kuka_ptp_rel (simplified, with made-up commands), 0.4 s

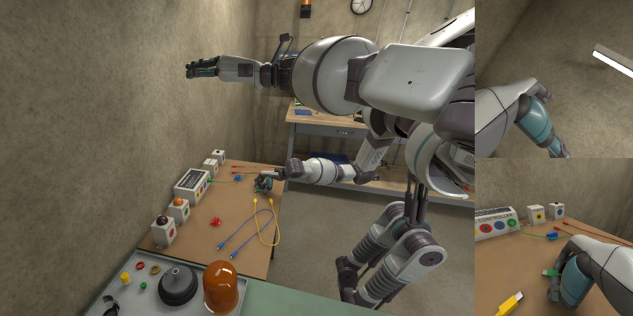R joints 2 25 -12 125 -11 -75 93, 554 -268 -2, 44 28 -85, 52 -85 -1, 2, tips 25 41 132, 27 73 135, 9 54 89. L joints -35 132 66 125 29 -61 168, 706 59 682, 69 -69 -24, -73 -66 -20, 119, tips 21 14 152, 30 -130 154, 6 -130 154. Torso joints 547. Base. Camera 543 801 803, 10 -87 -49, -99 -11 -1

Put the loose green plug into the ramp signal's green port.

R: PTP_REL {A1 0.35, A2 -0.06, A3 0.08, A4 0.70, A5 0.24, A6 -0.98, A7 -0.39}
R: GRIP(0.0)
R: SET_thumb({thumb_x -1.2, thumb_y -3.3, thumb_z 2.5})
R: SET_index({index_x -1.0, index_y 3.0, index_z 2.9})
R: SET_middle({middle_x 0.0, middle_y 0.6, middle_z -6.1})
